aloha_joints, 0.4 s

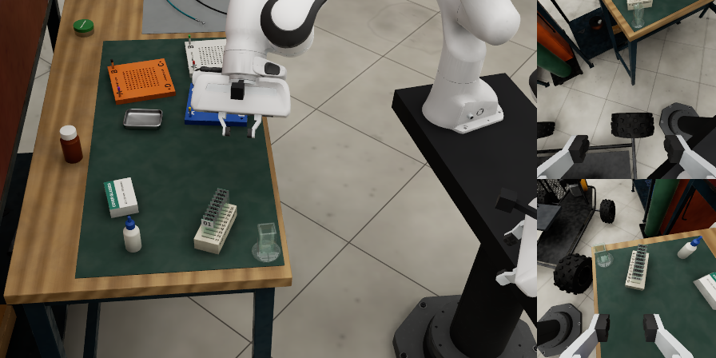R joints 9 23 9 102 56 38 88, 730 -86 171, 25 67 -70, 93 -36 -1, 35. L joints -79 -84 45 164 82 100 78, 403 385 227, 52 -32 -79, -61 -79 -8, 80. Camera 996 963 1080, -22 -69 -69, -96 27 3
[-1.385, -1.463, 0.785, 2.864, 1.438, 1.751, 1.359, 1.00, 0.165, 0.408, 0.164, 1.775, 0.979, 0.668, 1.529, 0.44]

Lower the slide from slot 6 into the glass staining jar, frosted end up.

[-1.385, -1.461, 0.785, 2.863, 1.438, 1.751, 1.358, 1.00, 0.333, 0.648, 0.120, 1.507, 0.886, 0.477, 1.806, 0.44]
